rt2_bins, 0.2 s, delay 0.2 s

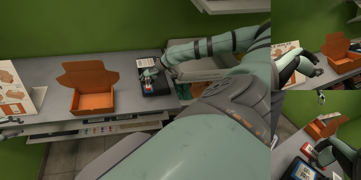R 331 -324 1005, 1 -1 -100, 56 83 0, 27, tips 13 22 104, 17 61 105, 3 62 105. L 426 244 1050, 0 -71 -71, -85 37 -38, 22, tips 13 -22 105, 18 -56 105, 4 -57 105. Base. Head -35 56. Camera 53 -40 1525, 45 -32 -83, -58 -81 1

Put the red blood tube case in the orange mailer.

0 135 168 129 128 129 128 216 128 128 128 128 128 128 128 128 128 128 128 128 128 128 128 186 128 128 128 128 128 128 128 128 128 128 128 128 128 128
